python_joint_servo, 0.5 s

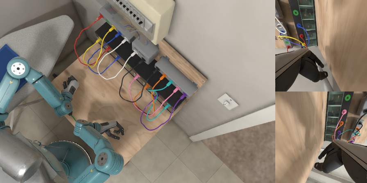R joints 126 9 -127 116 65 -105 89, 499 -185 49, 2 -79 -62, 100 -1 4, 7, tips 15 32 124, 16 62 125, 7 44 74. L joints 122 21 -125 122 55 -109 82, 502 236 50, 2 79 -62, -100 0 -3, 7, tips 15 -31 124, 16 -62 125, 7 -44 75. Torso joints 195. Base. Camera 486 -329 1486, 17 17 -97, 71 -71 0
right.servo_j([2.196, 0.150, -2.222, 2.031, 1.132, -1.828, 1.547])
right.gripper.move(0.007)
right.move_thumb(0.015, 0.032, 0.124)
right.move_index(0.016, 0.062, 0.125)
right.move_middle(0.007, 0.044, 0.074)
left.servo_j([2.135, 0.371, -2.183, 2.135, 0.955, -1.895, 1.439])
left.gripper.move(0.007)
left.move_thumb(0.015, -0.031, 0.124)
left.move_index(0.016, -0.062, 0.125)
left.move_middle(0.007, -0.044, 0.075)
torso.move(0.195)
base.move(0.000, 0.000, 0.000)

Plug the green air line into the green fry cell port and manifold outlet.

right.servo_j([2.193, 0.148, -2.223, 2.024, 1.129, -1.824, 1.542])
right.move_index(0.015, 0.063, 0.125)
left.servo_j([2.132, 0.372, -2.186, 2.129, 0.950, -1.889, 1.436])
left.gripper.move(0.008)
left.move_index(0.015, -0.063, 0.125)
left.move_middle(0.007, -0.044, 0.074)
base.move(-0.102, -0.031, -0.010)
